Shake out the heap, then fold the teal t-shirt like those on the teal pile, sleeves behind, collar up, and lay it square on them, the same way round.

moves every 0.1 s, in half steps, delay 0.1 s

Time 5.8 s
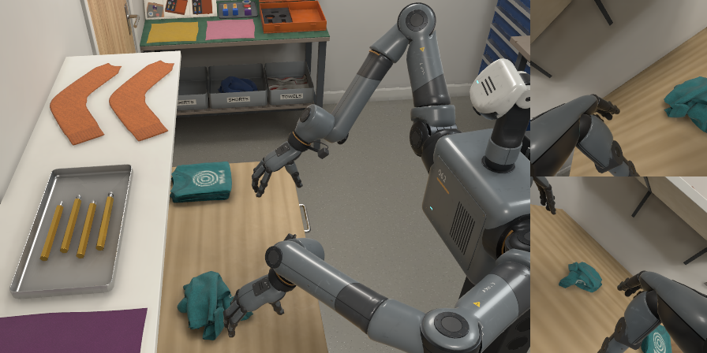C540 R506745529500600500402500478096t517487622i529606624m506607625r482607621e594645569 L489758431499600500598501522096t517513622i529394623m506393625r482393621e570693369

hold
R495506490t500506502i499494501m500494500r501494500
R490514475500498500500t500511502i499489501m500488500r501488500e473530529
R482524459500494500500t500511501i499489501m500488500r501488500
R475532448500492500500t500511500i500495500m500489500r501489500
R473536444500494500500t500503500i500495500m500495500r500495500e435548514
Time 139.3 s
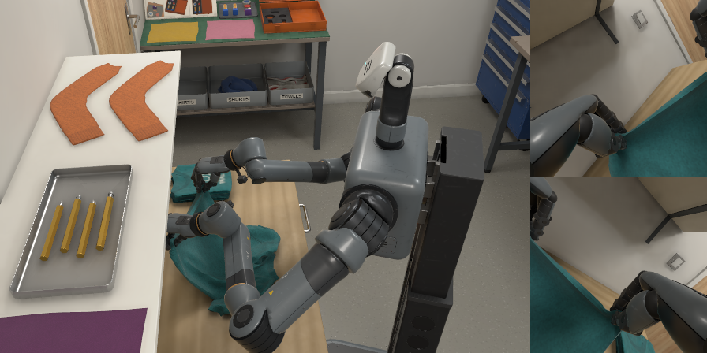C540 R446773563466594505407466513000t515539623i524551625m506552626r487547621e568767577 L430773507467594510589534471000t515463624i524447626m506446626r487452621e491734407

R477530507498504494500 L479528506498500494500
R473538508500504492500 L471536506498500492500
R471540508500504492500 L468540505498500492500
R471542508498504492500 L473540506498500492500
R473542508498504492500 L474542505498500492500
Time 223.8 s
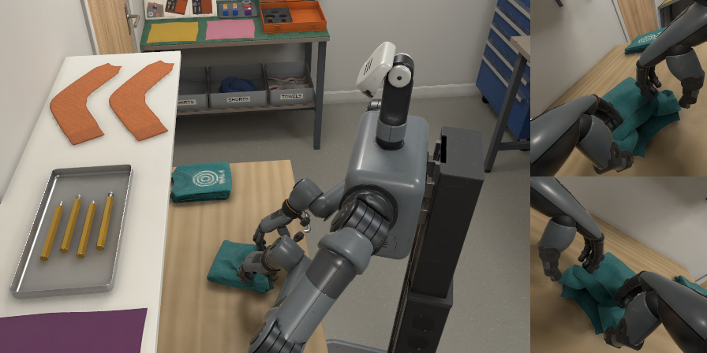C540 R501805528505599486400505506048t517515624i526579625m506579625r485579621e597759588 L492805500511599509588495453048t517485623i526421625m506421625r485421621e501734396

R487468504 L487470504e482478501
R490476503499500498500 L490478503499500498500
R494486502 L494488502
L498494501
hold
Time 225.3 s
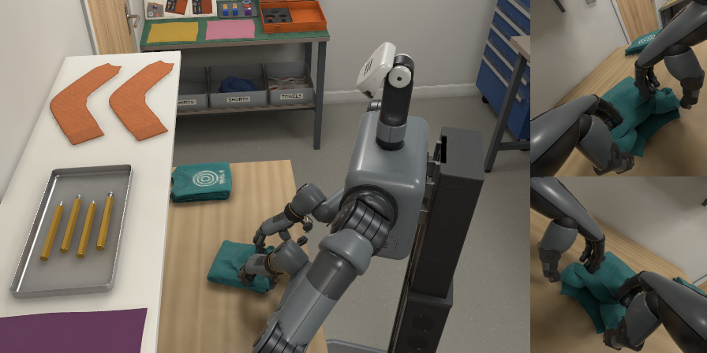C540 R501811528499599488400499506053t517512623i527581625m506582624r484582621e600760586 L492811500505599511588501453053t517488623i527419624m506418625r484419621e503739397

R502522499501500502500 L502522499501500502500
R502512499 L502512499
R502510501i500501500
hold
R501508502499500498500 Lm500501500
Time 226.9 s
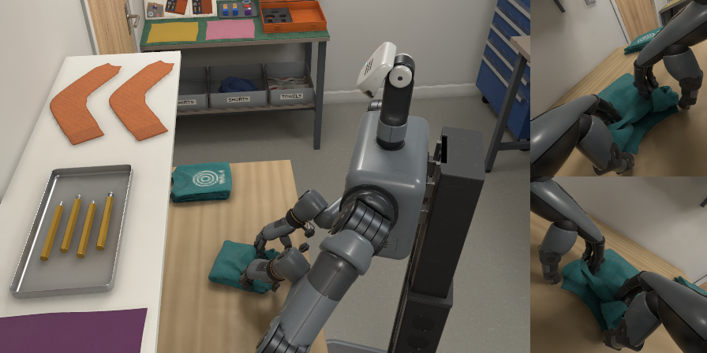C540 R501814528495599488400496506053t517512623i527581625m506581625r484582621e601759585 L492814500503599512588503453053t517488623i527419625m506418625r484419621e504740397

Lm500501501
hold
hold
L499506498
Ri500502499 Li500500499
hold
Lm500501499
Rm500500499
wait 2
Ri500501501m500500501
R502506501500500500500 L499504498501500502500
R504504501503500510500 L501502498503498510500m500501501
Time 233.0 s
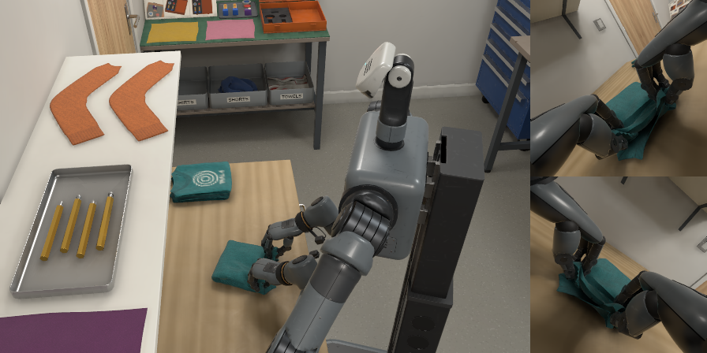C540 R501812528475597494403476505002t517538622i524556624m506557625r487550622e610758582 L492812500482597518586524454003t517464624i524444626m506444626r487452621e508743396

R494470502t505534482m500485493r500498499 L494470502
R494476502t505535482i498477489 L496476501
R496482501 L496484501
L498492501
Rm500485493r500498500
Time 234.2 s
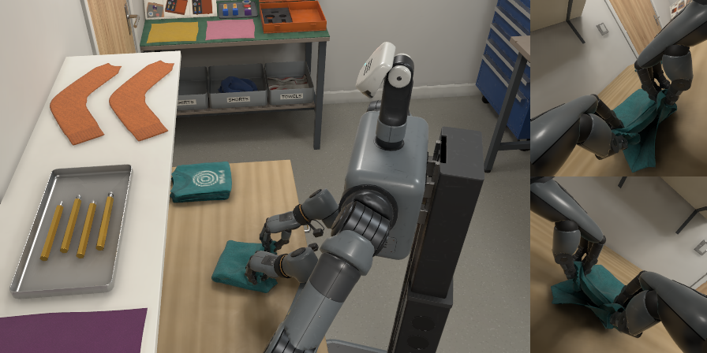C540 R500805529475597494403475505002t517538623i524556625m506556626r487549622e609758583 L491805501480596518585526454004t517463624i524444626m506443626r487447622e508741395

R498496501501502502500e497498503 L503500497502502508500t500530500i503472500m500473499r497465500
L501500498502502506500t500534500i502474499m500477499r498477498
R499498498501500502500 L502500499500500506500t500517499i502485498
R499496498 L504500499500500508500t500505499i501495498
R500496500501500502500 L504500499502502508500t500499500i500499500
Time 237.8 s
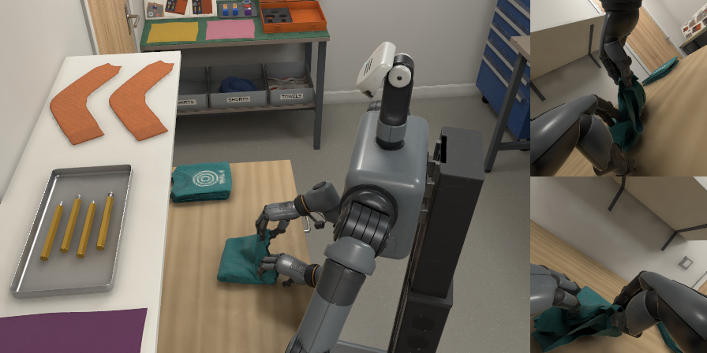C540 R496792529460592494408460504002t517538623i524555625m506556626r487548622e610756584 L502810505451583525574555461062t517493623i527414625m506414624r484414621e518755403

hold
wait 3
R502506501499500498500 L499496498499500498500t500496500i500503500m500504500r500504500
R504512501 L497492497498502494500i500504500
R506520500501500496500 L493488496497502490500t500499500i500499500m500501500
R506524500500502494500 L490484493497502490500t500491500i500504500m500502500r500504500
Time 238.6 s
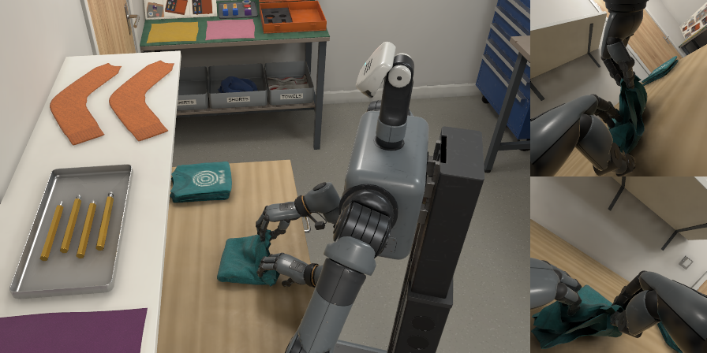C540 R496794529460592493408461504002t517538623i524555625m506556626r487548622e611756584 L502810504452584525575554460058t517490623i527416625m506416624r484417621e518754402

R506526500500502494500e496502501 L489482491497502490500t500499500i500501500r500501500
R508528500502500493500 L491484492497502488500t500492500i500505500m500503500r500504500
R509528502502500493500 L491484492497502488500t500503500i500500499m500501500r500498500
R509528502500500494500 L491482492497502488500
R509528502500500494500 L491482492497502488500i500498500
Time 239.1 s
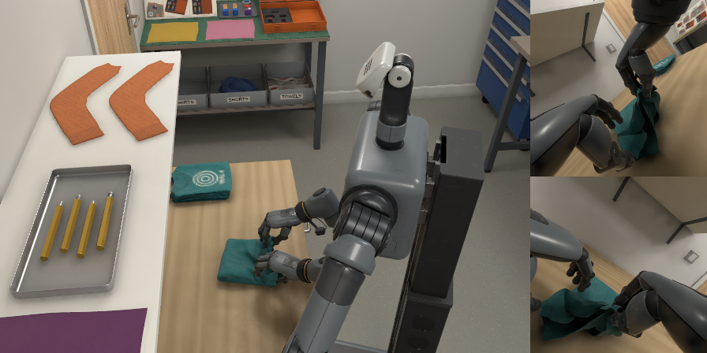C540 R498801529466594495406466505002t517538623i524555625m506556626r487548622e610756583 L500806502462590523579544458049t517485624i527420625m506419624r484420621e515749397

R507526502500502494500t505537481 L491484492497502490500r500499500
R504522501501502496500 L492486494498502492500
R504514499501500498500 L495490495498500494500
R502508499i498476488
L500498500
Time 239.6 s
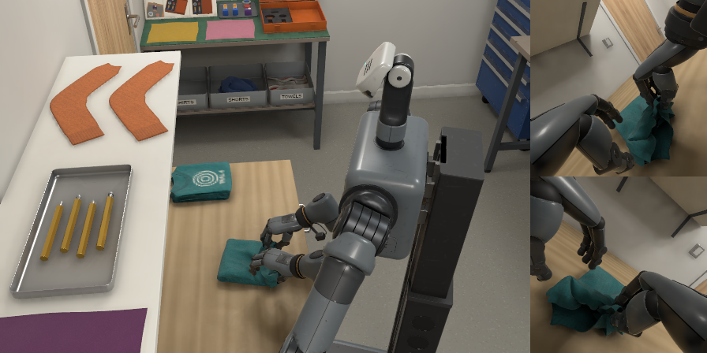C540 R500807530470595496405470505002t517538623i524555625m506556626r487548622e611757582 L498802500470593521582536455054t517489624i527418625m506418624r484418621e513745394

R501500502
hold
L501500502
R499500502498500501500 L496500507499502498500
R500500506496498501500 L490502515501504496500
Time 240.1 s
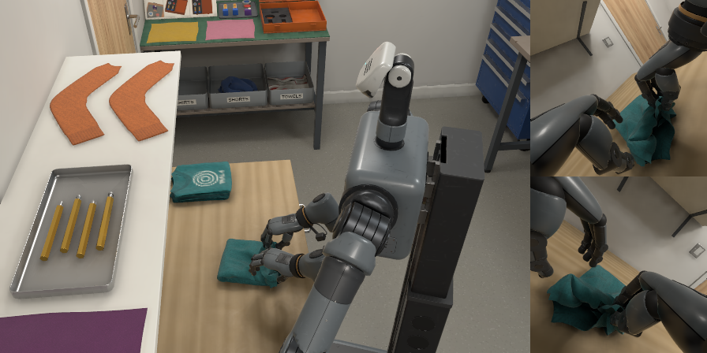C540 R500808530470595496405470505002t517538623i524555625m506556626r487548622e611757582 L498801500470593521582536456054t517489624i527418625m506418624r484418621e513745394

R501500510496494501500 L486504525500504494500e480502516
R499500513494494502500 L485508527500504492500
R499500513494494502500 L488510522500504492500
R500500508496496501500 L493512512501504496500
R499500504498498501500 L497518505
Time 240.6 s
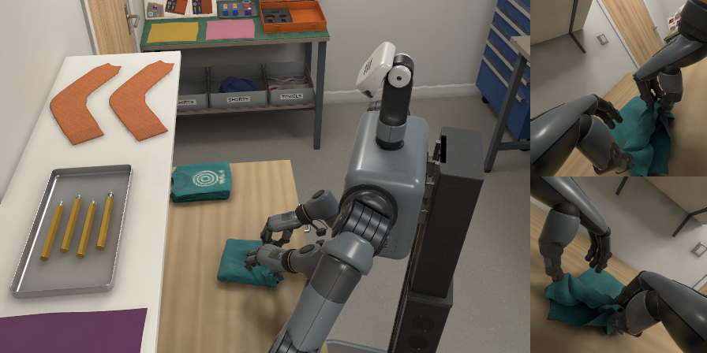C540 R500808532469595491405469503001t517538623i524555625m506556626r487548622e611754586 L495803506477595522582531453054t517489624i527418625m506418624r484418621e509745398

L501526502
R501500502 L500532500
R501500504 L501534502499500498500
L502530501
L502524499
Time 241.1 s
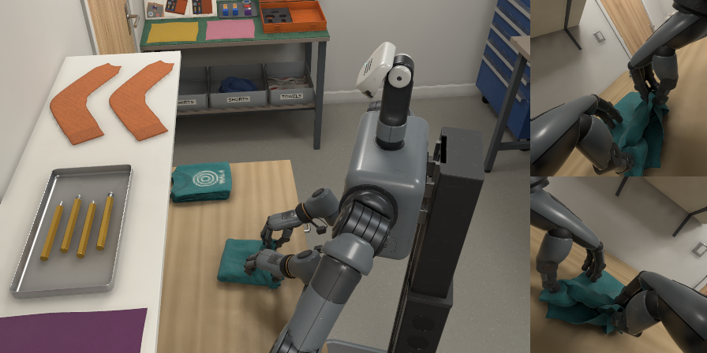C540 R500808533469594489405469502001t517538623i524555625m506556626r487548622e612753587 L494811507478595522582530452054t517489624i527418625m506418624r484418621e510748399

L500514500e497500505
Le495498504
hold
hold
R498500501
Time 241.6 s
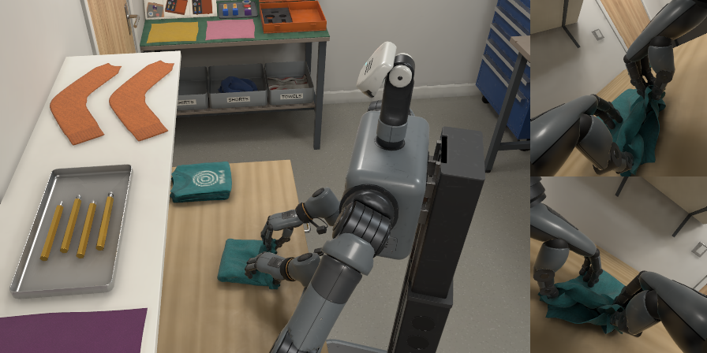C540 R500808533469594489405469502001t517538623i524555625m506556626r487548622e612753587 L495813507479595522582530452053t517488623i527418625m506418624r484418621e510748400

Lt500502500
hold
R498500501
hold
R498500501 Lt501503501
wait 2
L498508501498500492500
L496512501496500485500
L496512501495500483500
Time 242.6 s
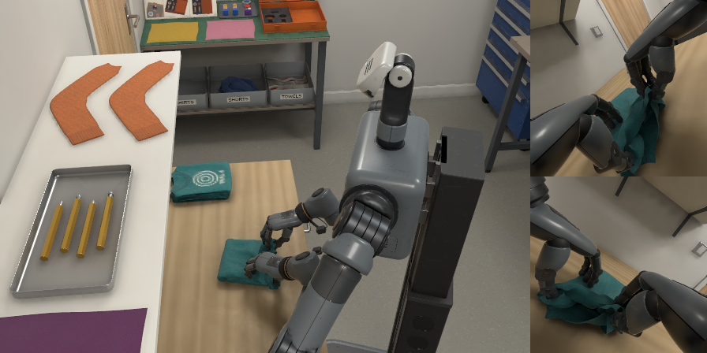C540 R500808533469594489405469502001t517538623i524555625m506556626r487548622e611753587 L494813507483596521584526451053t517488624i527418625m506418624r484418621e510748400

L498512499495500483500
L498510499497500488500t501504500
hold
Li500501500m500499500
Lt500504500
Lt500500499i500503500m500503500r500503500
L502508499501500502500t500496500i500505500m500505500r500505500
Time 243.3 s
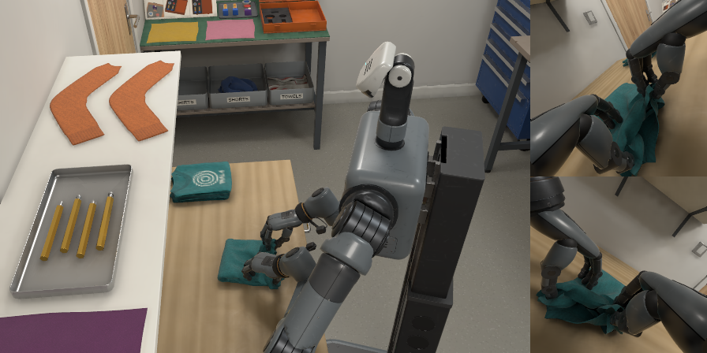C540 R500808533469594489405469502001t517538623i524555625m506556626r487548622e611753587 L494814507493598518586516451054t517488624i527418625m506418624r484418621e507746400

L502508499501500504500
L501506498502500506500t500495500i500505500m500505500r500505500
L501508498502500506500i499505500m500505500r500505500
L499508498502500506500t500496500i499505500m500505500r500505500
L498508499502498506500t500496500i499506500m500505500r500505500
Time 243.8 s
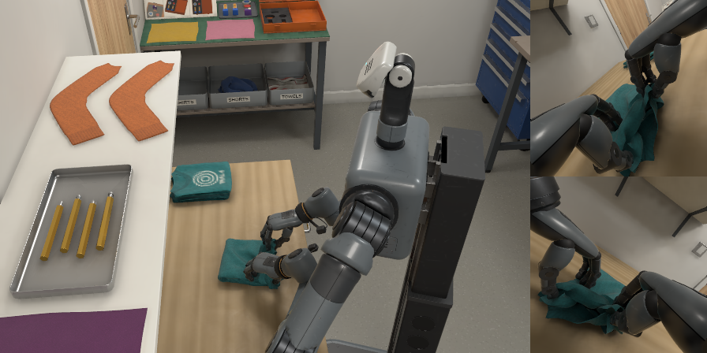C540 R500808533469594489405469502001t517538623i524555625m506556626r487548622e611753587 L495814507490598519585519451044t517485623i526424625m506424624r485424621e508747400

L498510499502498506500t500496500i499506500m500505500r500505500
L499510498502500506500t500496500i499506500m500505500r500505500
L499510498500500506500t500496500i499506499m500505500r500505500
L498510499500500506500t500496500i499507499m500505500r500505500
L498510501502500506500t500496501i499506500m500505500r500505500
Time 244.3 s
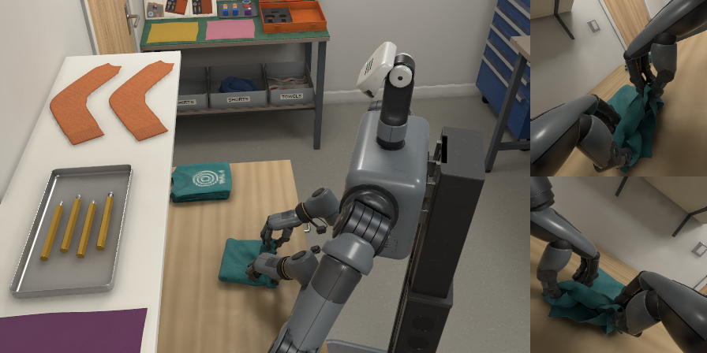C540 R500808533469594489405469502001t517538623i524555625m506556626r487548622e611753587 L495814507486597520584523451032t517480623i525432625m506431625r486432621e510748400

L498510499502500506500m500505500r500505500e501504502
L498510499502500508500t500497501i500505500m500505500r500505500e499504502
L498512499t500496500i499507499m500505500r500505500
L498512499502500506500t500495500m500505500r500505500
L498512499502500506500t500495500i499506500m500505500r500505500
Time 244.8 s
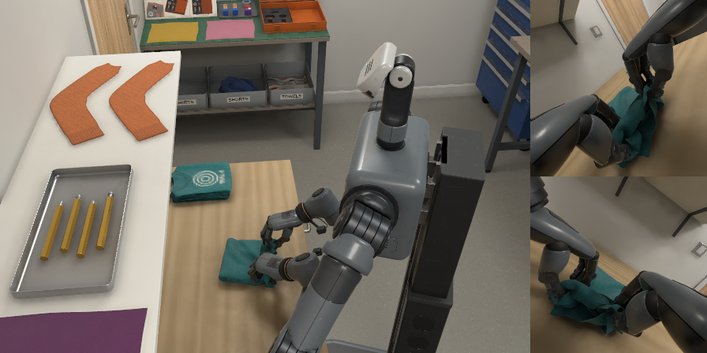C540 R500808533469594489405469502001t517538623i524555625m506556626r487548622e611754587 L495814507481596522583528451018t517474623i525440625m506439625r486440621e510749400

L498512499502498506500t500496500i499505500m500506500r500505500
L498512499502498506500t499496500i499506499m500506499r500505500
Lt499496500i499508499m500507499r500505500
L498512499499500502500t500495500m500507499r500506500
Lt500501500i499507499r501506500
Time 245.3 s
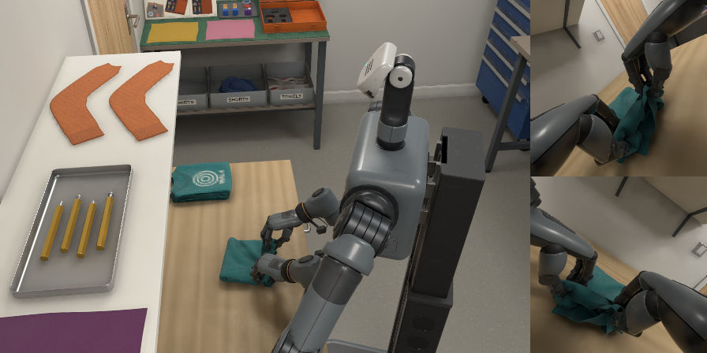C540 R500808533469594489405469502001t517538623i524555625m506556626r487548622e611754587 L495814507477594523582532452009t517470624i524445626m506445625r487447621e511749400

Li500505499m500507499
Lt501484496i499511496m500506497
L498512499t503470489i498519492m500510494
Lt505460482i498524488m500512492
Lt505461482i498524488m500513493
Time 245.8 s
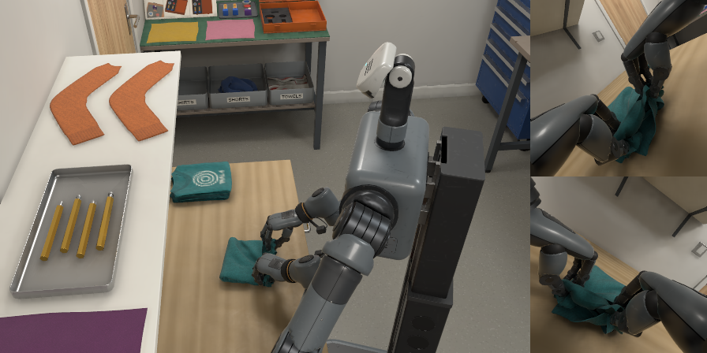C540 R500808533469594489405469502001t517538623i524555625m506556626r487548622e611754587 L495814507476594523582532452004t517468623i524448625m506447626r487453621e511749401

Li498525488
Lt505463482m500514493
Lt505462481i498527487m500515492
Lm500516492
L498508499
R498498501 L495504497t505461481
R498496501 L495498495
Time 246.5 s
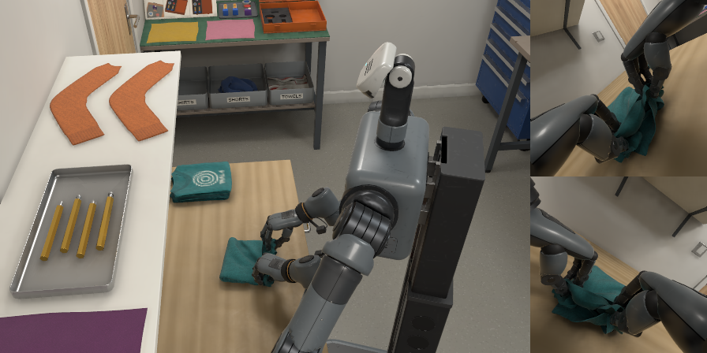C540 R500808533469594489405469502001t517538623i524555625m506556626r487548622e611754587 L495814507476594523582532452002t517466623i524448625m506447626r487453621e511750401

R498492499 L493486496
R498490499 L493478496m500516492
R498488499 L493474496
R498488499 L493472496
R498488499 L493470496t505460480m500516491e490482493
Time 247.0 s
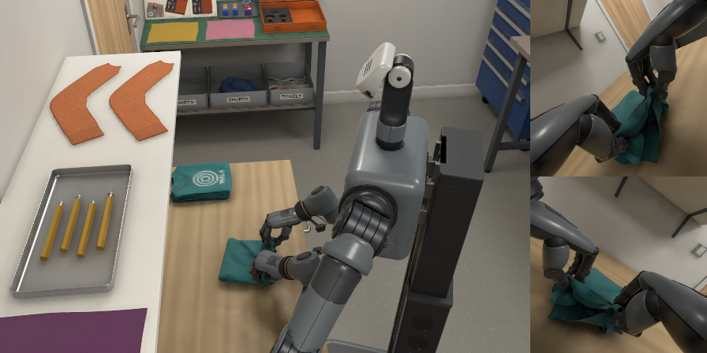C540 R499805533469594489405469502001t517538623i524555625m506556626r487548622e611753588 L493809506476595522582532452002t517466624i524448625m506448627r487453621e510747399

R498490499 L495472497
R498492499e494496508 L495480497
R500494500e496498507 L495486497
Re499498504
R500500500 L500498500
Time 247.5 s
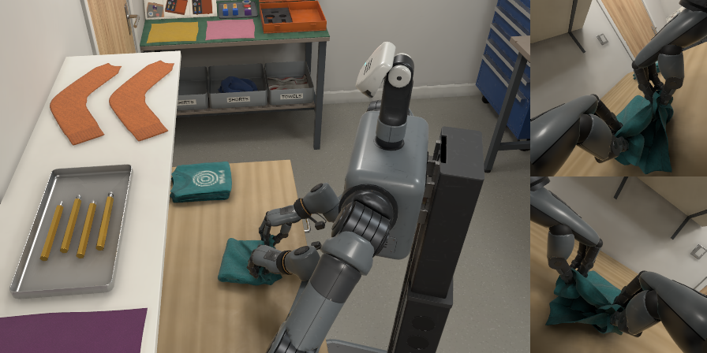C540 R499803533469595489405469502001t517538623i524555625m506556626r487548622e610753589 L492804505476595523582532452002t517466624i524448625m506448627r487453621e509744397

hold
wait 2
L497504503499500498500
L493510504499498496500
L490514507500498494500
L487516512500496492500
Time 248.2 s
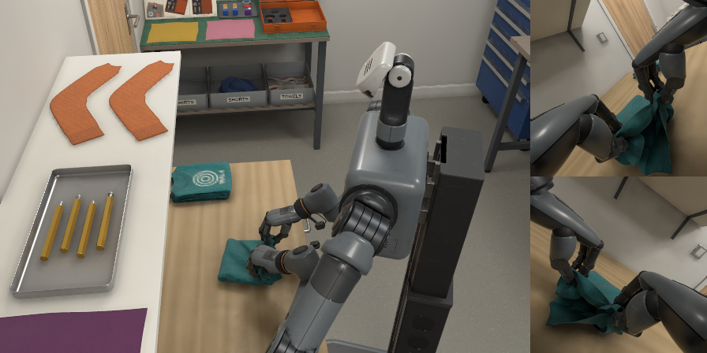C540 R499803533469595489405469502001t517538623i524555625m506556626r487548622e610753589 L491805506477595522583531453002t517466624i524448625m506448627r487453621e508744398

L483516513499496490500
L483516513497496490500
L485516515498496492500
L484516515498496492500
L482512518499494490500
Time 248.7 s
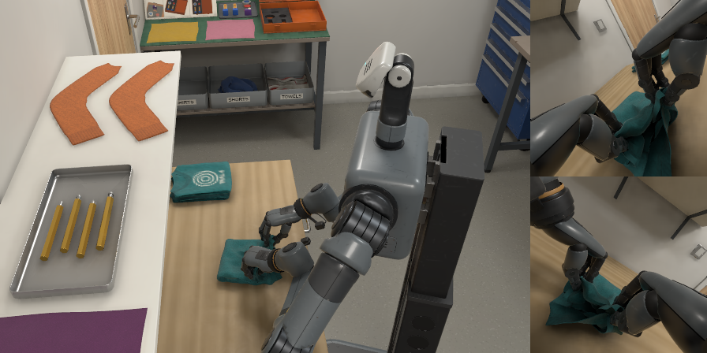C540 R499803533469595489405469502001t517538623i524555625m506556626r487548622e610753589 L487809509485597520587523456002t517467624i524448625m506448627r487453621e506747402

L482510518499494490500
L485508515497494490500e485502519
L490504509498496492500
L495502504499498496500
hold
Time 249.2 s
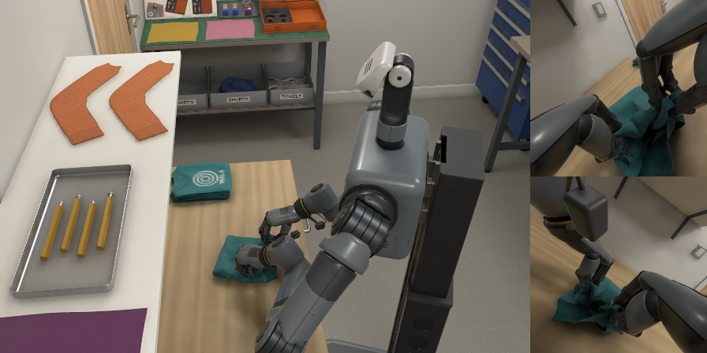C540 R499803533469594489405469502001t517538623i524555625m506556626r487548622e610753589 L483812513492598518590515460002t517467624i524449625m506448627r487453621e503748407

hold
Lt505465484i498521490m500511493r500496500
L502500499t502486495i500500499m500493499r499485502
Lt500515501i502476501m500471501r497469501
L502500499t500526500i503471500m500471499r497467500
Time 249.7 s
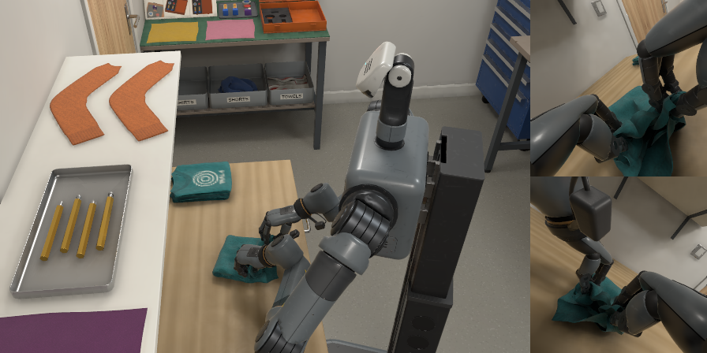C540 R499803533469594489405469502001t517538623i524555625m506556626r487548622e610753589 L483812513493598518591514460004t517465623i524446626m506443626r487444622e503748407

L504500499t500531500i503472499m500475498r498478499
Lt500519499i502482498m500485496r499488498
L504496499t500506500i501492499m500494499
L506492498t500499500i500498500m500499500
L506492498
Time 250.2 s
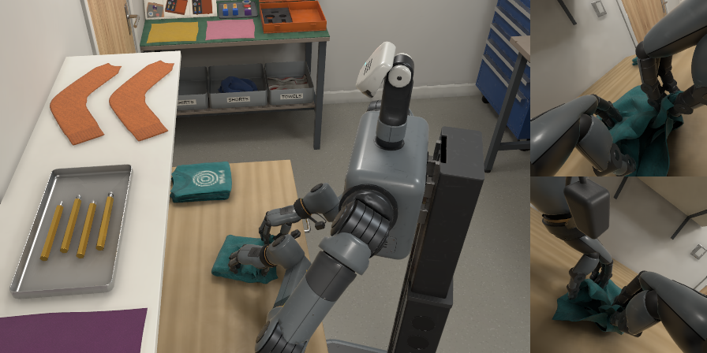C540 R499803533469594489405469502001t517538623i524555625m506556626r487548622e610753589 L484811513493598518591514460063t517493624i527414625m506413624r484415621e504748406

L506492498
L506494498m500501500
L508494498
L508494498
L507496496
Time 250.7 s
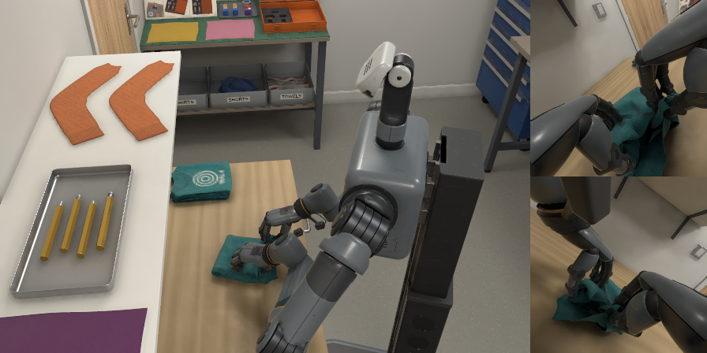C540 R499803533469595489405469502001t517538623i524555625m506556626r487548622e610753589 L486809513493598518591514460060t517492624i527415625m506415625r484414621e504748405

L507496496
L507496496
L508498498
L508498498
L510498497
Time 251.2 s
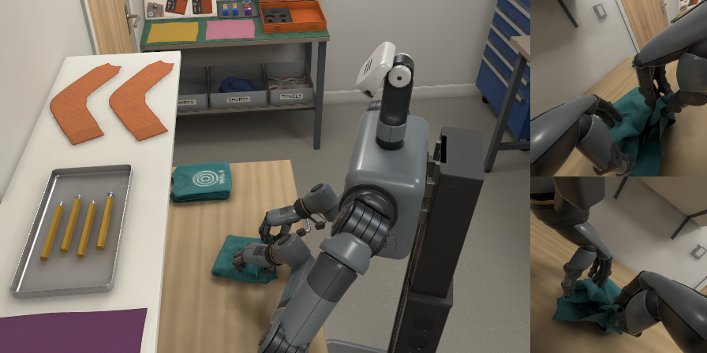C540 R499803533469595489405469502001t517538623i524555625m506556626r487548622e610753589 L488808512493598518591514460060t517492624i527415625m506415625r484414621e505748405

L509498495
L509498495
L509500495
L506500498
hold
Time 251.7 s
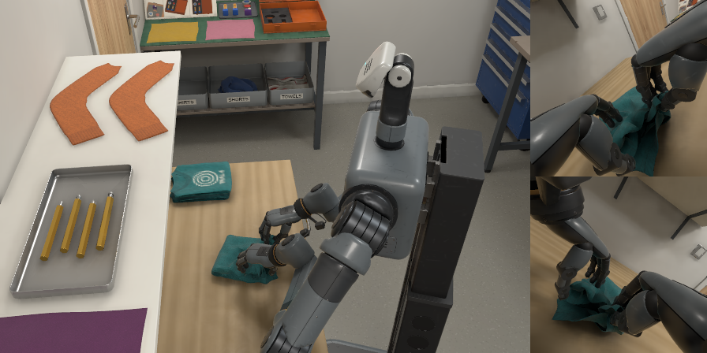C540 R499803533469595489405469502001t517538623i524555625m506556626r487548622e610753589 L490808510493598518591514460060t517492624i527415625m506415625r484414621e506748403

hold
hold
L499502502
L499506504
L498510507
L498514509
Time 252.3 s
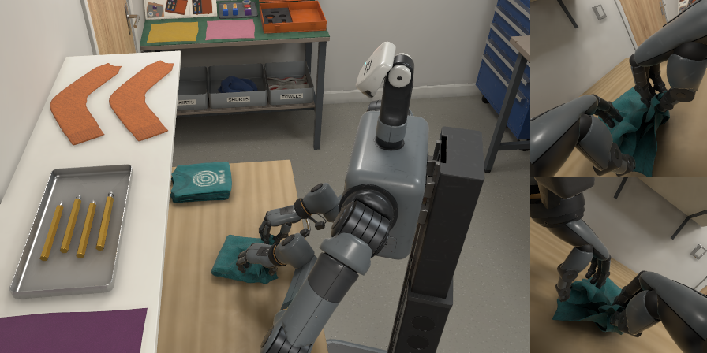C540 R499803533469595489405469502001t517538623i524555625m506556626r487548622e610753589 L490809511493598518591514460060t517492624i527415625m506415625r484414621e506749404

L498516507e496504509
L499518504e496504507
L501518502e500504506
L502516501
L500514500
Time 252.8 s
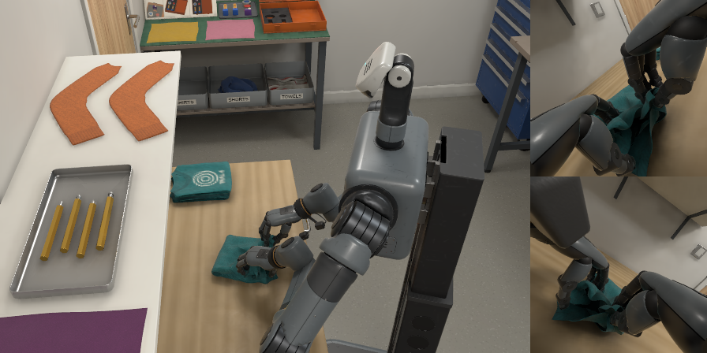C540 R499803533469595489405469502001t517538623i524555625m506556626r487548622e610753589 L490813513493598518591514460060t517492624i527415625m506415624r484414621e506750406

L500512500
hold
hold
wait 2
L502504499501500502500t500495500i500504499m500505500r500505500
L502504499501500504500
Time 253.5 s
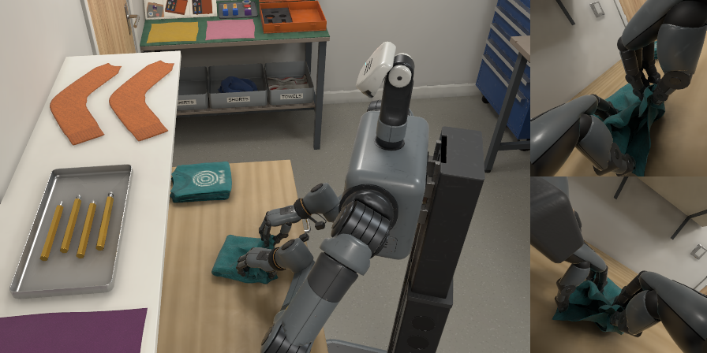C540 R499803533469594489405469502001t517538623i524555625m506556626r487548622e610753589 L490815513492598518590515460060t517492624i527415625m506415624r484414621e507751407

L502506499501500504500t500495500i500504500r500505500
L502506499501500504500t500496500i500505500m500505500r500505500
L501506498501500504500t500496500i499505500r500505500
L501506498501500504500t500496500i500505500m500505500r500505500
L501506498501500504500t500496500i500505500m500505500r500505500
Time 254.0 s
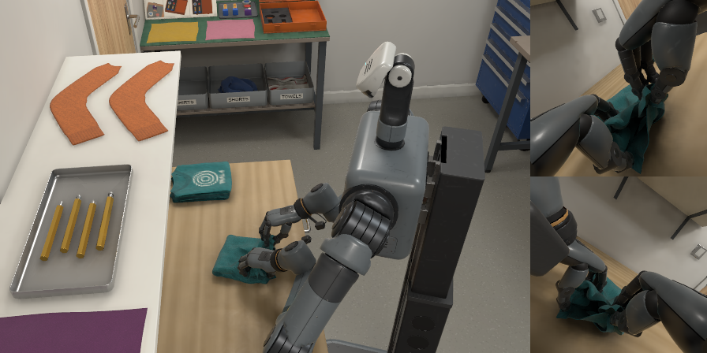C540 R499803533469594489405469502001t517538623i524555625m506556626r487548622e610753589 L490815513488597520590520460049t517486624i526421625m506419624r485422621e508751407

L500508500501500504500t500496500i500505500r500505500
L500508500502500506500t500496500i500505500m500505500r500505500
L499508498502500506500t500496500i500505500r500505500
L499508498500498506500t499496500i500505500m500504500r500505500
L498508499500498506500i500505500m500505500r500505500
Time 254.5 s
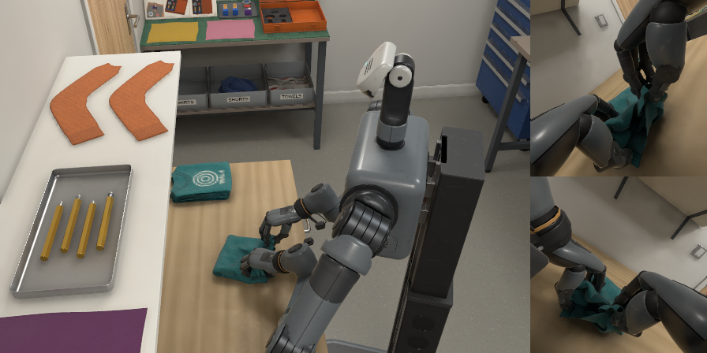C540 R499803533469594489405469502001t517538623i524555625m506556626r487548622e610753589 L490815513483596521588525460038t518481623i526429625m506425624r485430621e509752407

L498508499502500506500t499497500i500505500r500505500
L499510498502500506500t500497500i500505500m500505500r500505500
L499510498502500506500t500496500i499505500m500505500r500505500
L498510499502500506500i499506500m500505500r500505500
L498510499502500506500t500497501i499506500m500505500r500505500
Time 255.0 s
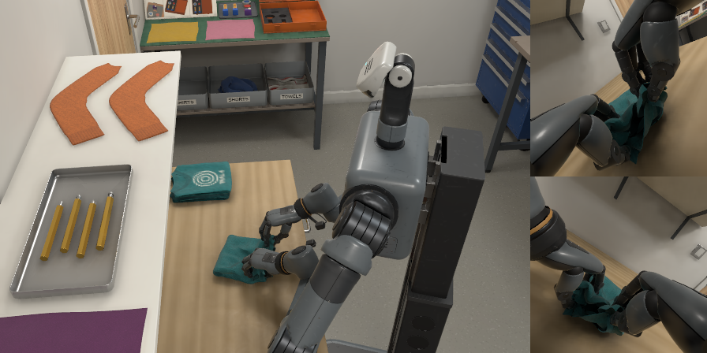C540 R499803533469594489405469502001t517538623i524555625m506556626r487548622e610753589 L490815513478595522587529461028t517476623i525434625m506429625r486436621e510753407

L499510498502500506500t499497501i499507500m500505500r500505500
Lt499497501i499507500m500506500r500505500
Lt499496500i499508499m500506500r500505500
Lt499495500i499509499m500506500r500506500
Lt500494500i499509499m500507499r501506500
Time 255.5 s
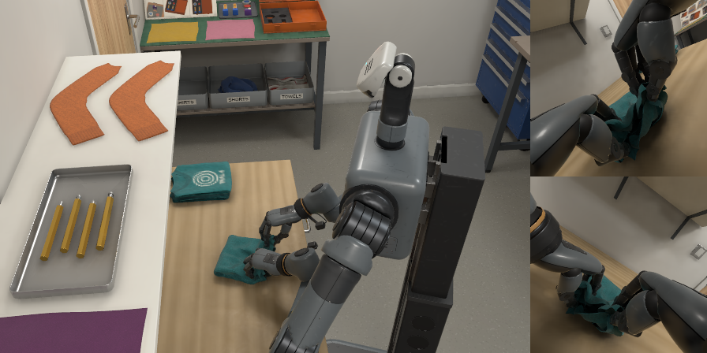C540 R499803533469594489405469502001t517538623i524555625m506556626r487548622e610753589 L490815513475594524586533461018t517472624i525441626m506434625r487443621e510753407

Lt500494500i500504499m500502499r501506499
Lt500490498i499509497m500505498r500504499
Lt502475491i498519493m500510496r500504499
Lt504462483i498525489m500514495
Lt505459480i498526487m500514495
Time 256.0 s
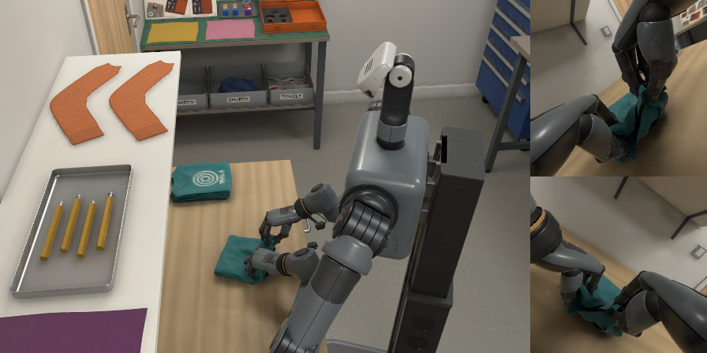C540 R499803533469594489405469502001t517538623i524555625m506556626r487548622e610753589 L490815513474594524586533461011t517470624i524447626m506438624r487447622e510753407

Lr500504499
hold
Lt505461481i498528487
Lm500510496r501508496
hold
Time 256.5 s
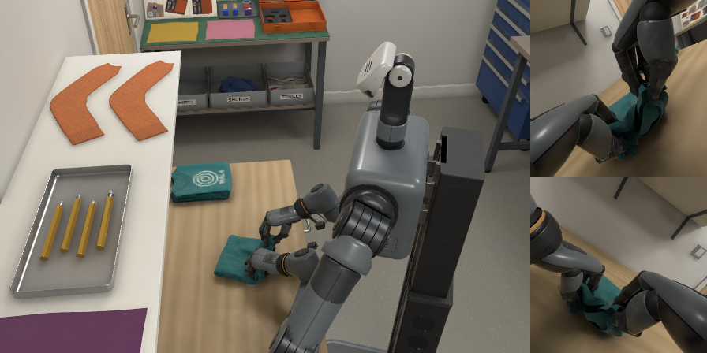C540 R499803533469594489405469502001t517538623i524555625m506556626r487548622e610753589 L490815513474594524586534461006t517467624i524446626m506443624r487448622e510754407

Lt505460480i498528486m500511495
Lr500506497
Lm500510496
hold
L501508496r500505498
L501506496
L501504496
L501504498
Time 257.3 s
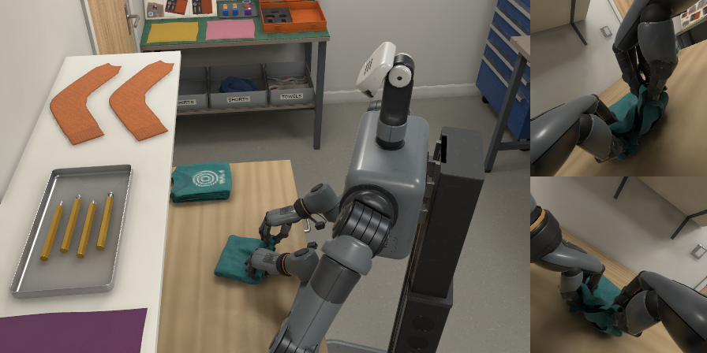C540 R499803533469594489405469502001t517538623i524555625m506556626r487548622e610753589 L490814513474594524586533461006t517467624i524446626m506443624r487450621e510753406

L499502498
L499500498
L499498498m500510495
L501494498e491494498
L501486496498502501500
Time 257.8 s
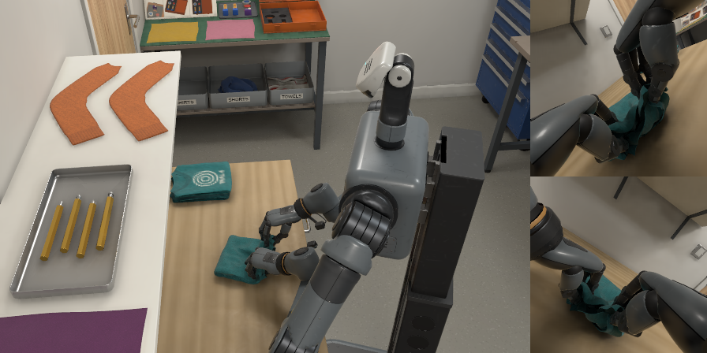C540 R499803533469594489405469502001t517538623i524555625m506556626r487548622e610753589 L490814513475594524586533461005t517467624i524446626m506444624r487451621e510753406

L499480496498504501500
L499478496498504501500
L500478494498504501500
L500480492498504501500
L499480490496506499500r500505498
